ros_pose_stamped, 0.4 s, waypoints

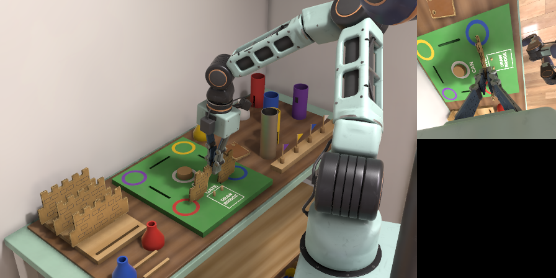R 386 -353 111, 9 -3 -99, -91 40 -10, 6. Base. Camera 8 836 986, 26 -80 -54, -95 -30 -2
pose: {position: {x: 0.3864, y: -0.3528, z: 0.1114}, orientation: {x: -0.546, y: 0.837, z: -0.040, w: 0.030}}
gripper: {position: 0.0058}
base: {forward: 0.0000, left: 0.0000, turn_left: 0.000}

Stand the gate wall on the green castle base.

pose: {position: {x: 0.3890, y: -0.3545, z: 0.1084}, orientation: {x: -0.544, y: 0.839, z: -0.023, w: 0.020}}
gripper: {position: 0.0064}
